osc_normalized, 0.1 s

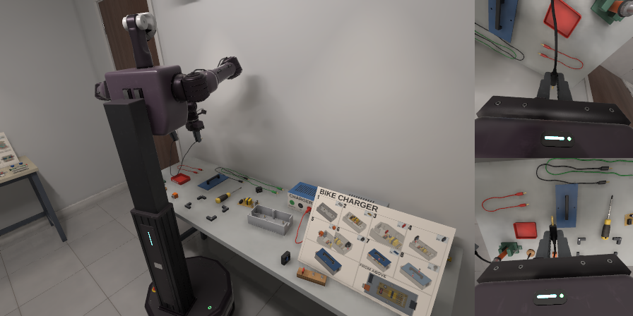R 366 9 1074, 14 0 -99, -28 -96 -3, 12. L 400 201 1056, 25 -10 -96, -8 99 -12, 12. Base. Camera -863 -822 1586, 82 39 -41, 39 -92 -9

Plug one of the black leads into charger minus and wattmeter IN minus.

[0.082, -0.117, 0.024, 0.002, -0.040, 0.077, 1.00, 0.055, -0.052, 0.048, 0.023, -0.034, -0.052, 1.00, 0.000, 0.000, 0.000]
